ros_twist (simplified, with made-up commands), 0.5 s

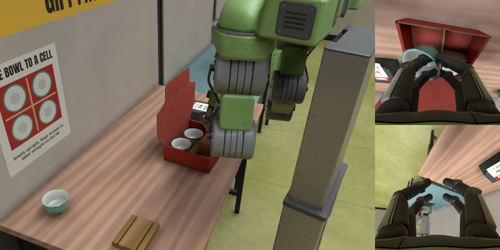R 291 -566 218, 35 -31 -88, 67 74 0, 22, tips 19 -19 146, 18 19 146, -18 19 146, -18 -19 147. L 346 -193 152, 21 4 -98, -26 97 -2, 0, tips 19 5 145, 18 -9 146, -18 -7 146, -18 6 145. Base. Camera -201 848 830, 46 -73 -51, -83 -55 3

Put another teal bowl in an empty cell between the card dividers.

right_twist: {linear: {x: 0.000, y: 0.000, z: 0.000}, angular: {x: 0.00, y: 0.00, z: 0.00}}
right_gripper: {position: 0.022}
right_thumb: {thumb_x: 0.000, thumb_y: 0.000, thumb_z: 0.000}
right_index: {index_x: 0.000, index_y: 0.000, index_z: 0.000}
right_middle: {middle_x: 0.000, middle_y: 0.000, middle_z: 0.000}
right_ring: {ring_x: 0.000, ring_y: 0.000, ring_z: 0.000}
left_twist: {linear: {x: -0.001, y: -0.018, z: -0.047}, angular: {x: 0.01, y: 0.00, z: 0.01}}
left_gripper: {position: 0.000}
left_thumb: {thumb_x: 0.000, thumb_y: 0.002, thumb_z: 0.003}
left_index: {index_x: 0.000, index_y: 0.002, index_z: -0.002}
left_middle: {middle_x: 0.000, middle_y: 0.000, middle_z: 0.000}
left_ring: {ring_x: 0.000, ring_y: 0.002, ring_z: 0.002}
cmd_vel: {linear: {x: 0.000, y: 0.000}, angular: {z: 0.000}}
